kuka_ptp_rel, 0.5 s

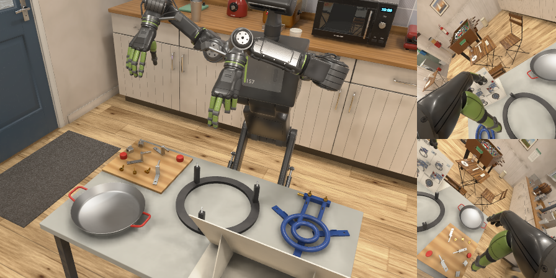R joints 20 118 7 118 110 -69 30, 370 -364 436, 0 0 -100, 100 0 0, 96, tips 15 -12 123, 21 106 124, 4 106 125, -13 107 122, -28 104 102. L joints 109 10 -79 81 -109 95 -112, 534 -24 415, 0 0 -100, -100 0 0, 96, tips 15 12 123, 24 -105 124, 6 -106 125, -9 -39 69, -21 -39 63. Torso joints 416. Base. Camera 1446 280 967, -78 -29 -56, -37 93 3

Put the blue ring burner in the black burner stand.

R: GRIP(71.8)
R: SET_index({index_x -6.1, index_y 0.0, index_z -0.1})
R: SET_middle({middle_x 2.2, middle_y -62.3, middle_z -46.0})
R: SET_ring({ring_x 2.5, ring_y -66.6, ring_z -43.0})
R: SET_little({little_x 6.7, little_y -63.3, little_z -19.9})
L: SET_ring({ring_x -0.1, ring_y -0.5, ring_z -1.4})
